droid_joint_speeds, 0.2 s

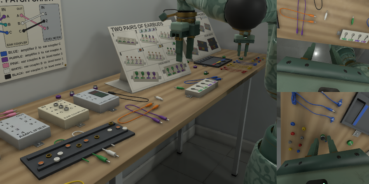R joints 84 71 -93 94 110 -87 -81, 466 -439 34, 0 2 -100, 77 64 1, 29. L joints 108 99 -91 132 135 -120 74, 312 422 189, -1 0 -100, 0 -100 0, 50. Torso joints 287. Base. Camera -217 1205 405, 65 -68 -35, -72 -69 0

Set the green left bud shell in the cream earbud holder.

[-0.02, 0.02, 0.01, 0.03, -0.07, 0.07, 0.00, 0.74, 0.00, 0.00, 0.00, 0.00, 0.00, 0.00, 0.00, 0.55, 0.000, 0.000, 0.000, 0.00]
